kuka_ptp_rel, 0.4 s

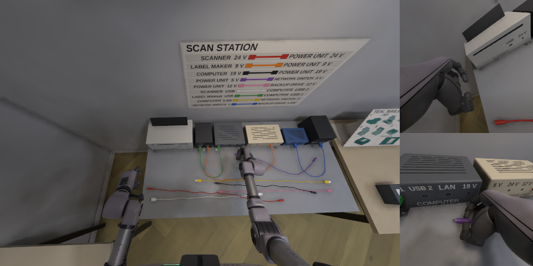R joints 0 4 69 14 -30 30, 465 -269 -2, 13 44 -89, 88 -46 -10, 1, tips 16 34 108, 22 56 109, 5 43 74, -11 40 66, -27 38 59. L joints -38 13 125 -7 -46 26, 293 333 167, 10 2 -99, -98 -19 -10, 13, tips 16 -27 108, 23 -66 109, 5 -43 74, -11 -40 66, -27 -38 59. Torso joints 604. Base. Head 0 66. Camera 220 0 934, 41 0 -91, 0 -100 0

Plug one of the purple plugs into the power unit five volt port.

R: GRIP(0.0)
R: SET_thumb({thumb_x 3.1, thumb_y 18.0, thumb_z -12.0})
R: SET_index({index_x -1.7, index_y -15.5, index_z -13.0})
R: SET_middle({middle_x 0.0, middle_y 0.1, middle_z -4.3})
R: SET_ring({ring_x 0.0, ring_y 0.1, ring_z -4.3})
R: SET_little({little_x 0.3, little_y 0.1, little_z -2.9})
L: PTP_REL {A1 0.02, A2 -0.05, A3 0.00, A4 0.00, A5 -0.02, A6 -0.05}
L: GRIP(12.5)
